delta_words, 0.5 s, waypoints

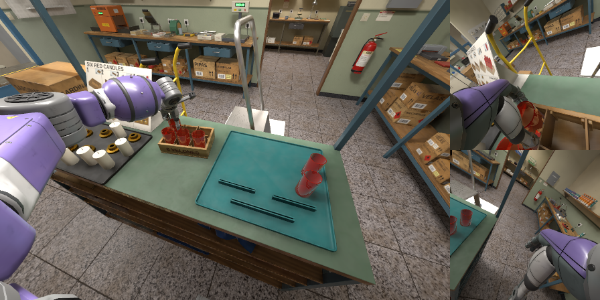R 503 201 -2, 0 100 0, 55 0 83, 96, tips 15 -12 123, 21 106 124, 4 106 125, -13 107 122. L -233 416 573, 0 100 0, 58 0 -81, 68, tips 15 -5 124, 24 -88 125, 7 -88 126, -10 -40 65. Base. Camera 508, 0 72 70, 100 0 0

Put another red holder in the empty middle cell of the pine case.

R right 0 L right 29 up 54 near 16 close 1t499501500i500500500m500500500r500500500 B500500500
